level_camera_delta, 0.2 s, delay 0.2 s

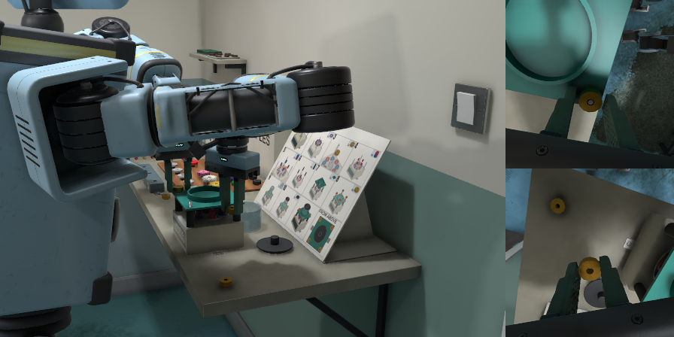R -40 388 1091, 0 100 0, -78 0 63, 24. L -176 402 1274, 0 100 0, -93 0 -36, 32. Base. Camera 529, 0 27 96, 100 -1 0

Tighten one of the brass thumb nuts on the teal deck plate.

R500501500500500500494 L500501500500505501486
